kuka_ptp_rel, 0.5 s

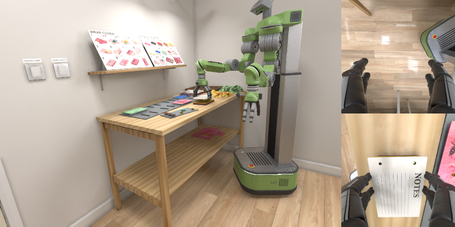R joints -30 13 74 13 44 -125 105, 528 59 55, 0 0 -100, 86 -52 -1, 110, tips 18 -64 147, 18 62 147, -18 62 147, -18 -64 147. L joints 56 -26 74 62 124 143 123, 290 511 5, 0 0 -100, -56 -83 0, 126, tips 18 74 147, 18 -74 147, -18 -74 147, -18 74 147. Torso joints 636. Base. Camera 655 1559 324, 9 -96 -25, -99 -8 -7

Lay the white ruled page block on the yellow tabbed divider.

R: PTP_REL {A1 0.01, A2 -0.51, A3 -1.98, A4 0.95, A5 -1.46, A6 2.43, A7 -1.47}
R: GRIP(94.8)
